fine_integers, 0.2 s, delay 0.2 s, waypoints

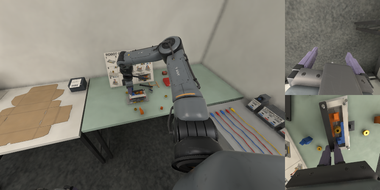R 335 -701 877, -1 -3 -100, -34 94 -2, 15. L 489 -49 775, 0 0 -100, 0 -100 0, 94. Base. Head -84 44. Camera 169 -81 1447, 8 -72 -69, -99 -10 0
33539,-70089,87656,5451,-30838,372,1496,48891,-4852,77515,-31413,-3,-19,9400,0,0,0,-14663,7664

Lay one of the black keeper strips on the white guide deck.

32792,-70007,87250,5412,-30798,375,0,48756,-4913,77513,-31416,-3,-5,9400,-10,27,2,-14594,7677
